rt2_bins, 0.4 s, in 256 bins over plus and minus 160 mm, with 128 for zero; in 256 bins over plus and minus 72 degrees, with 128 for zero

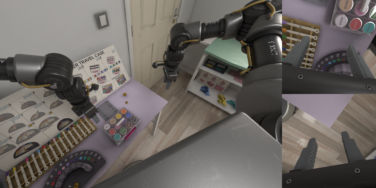R 479 -361 182, 0 0 -100, 94 -33 0, 46. L 445 87 179, 0 0 -100, -90 -44 0, 69. Base. Camera 119 -31 670, 57 -25 -78, -41 -91 0

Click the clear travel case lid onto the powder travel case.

1 128 128 128 128 128 128 148 128 128 128 128 128 128 94 128 128 128
